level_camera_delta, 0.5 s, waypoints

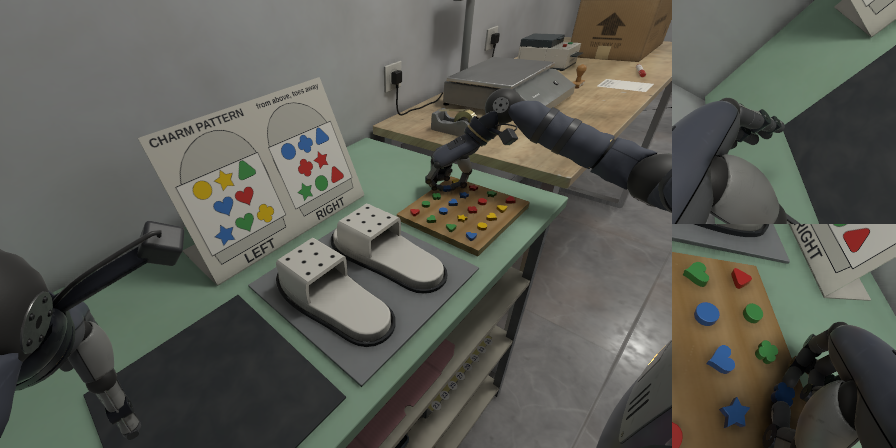R 222 477 771, -3 100 0, -100 -3 2, 6, tips 18 31 106, 18 61 108, 6 43 69, -10 40 61, -21 39 55. L -258 316 204, 0 100 0, 68 0 -73, 96, tips 15 12 123, 21 -103 125, 4 -106 126, -13 -107 121, -28 -104 102. Camera 491, -6 58 81, 100 10 0

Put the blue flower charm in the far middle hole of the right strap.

R476468482500500500497t500501499i500497499m500501496r500501497l500501498 L501500500t500499500i500499500m500500500r500500500l500500500
